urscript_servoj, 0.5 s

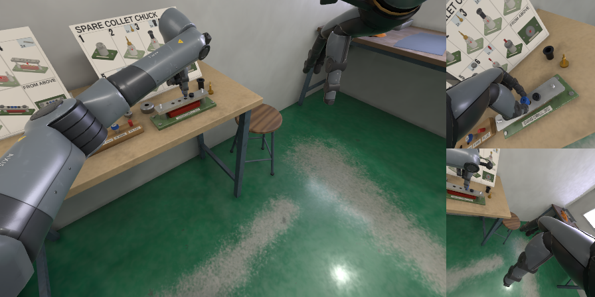R joints 71 71 -27 110 -104 102 -133, 498 -161 270, 0 0 -100, 100 0 0, 96, tips 17 -13 122, 29 106 123, 6 107 125, -18 107 121. L joints 76 34 -53 59 50 -93 75, 748 190 92, -14 -14 -98, -73 -65 20, 6, tips 16 -30 123, 25 -60 125, 6 -44 69, -13 -41 61. Torso joints 549. Base. Camera 130 5 454, 69 5 -73, 7 -100 0
servoj([1.2436, 1.2436, -0.4642, 1.9122, -1.8092, 1.7776, -2.3186]) # right
rq_move(0) # right
set_thumb([0.017, -0.013, 0.122]) # right
set_index([0.029, 0.106, 0.123]) # right
set_middle([0.006, 0.107, 0.125]) # right
set_ring([-0.018, 0.107, 0.121]) # right
servoj([1.3304, 0.5928, -0.9270, 1.0315, 0.8713, -1.6312, 1.3130]) # left
rq_move(240) # left
set_thumb([0.016, -0.030, 0.123]) # left
set_index([0.025, -0.060, 0.125]) # left
set_middle([0.006, -0.044, 0.069]) # left
set_ring([-0.013, -0.041, 0.061]) # left
set_torso([0.549])
set_base([0.000, 0.000, 0.0000])

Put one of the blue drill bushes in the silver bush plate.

servoj([1.2448, 1.2427, -0.4650, 1.9121, -1.8097, 1.7782, -2.3181]) # right
servoj([1.3121, 0.5937, -0.9282, 1.0407, 0.8634, -1.6204, 1.3199]) # left
rq_move(255) # left
set_thumb([0.017, -0.034, 0.122]) # left
set_index([0.025, -0.056, 0.124]) # left
set_middle([0.006, -0.044, 0.070]) # left
set_ring([-0.013, -0.041, 0.062]) # left
set_base([0.000, 0.000, -0.0006])
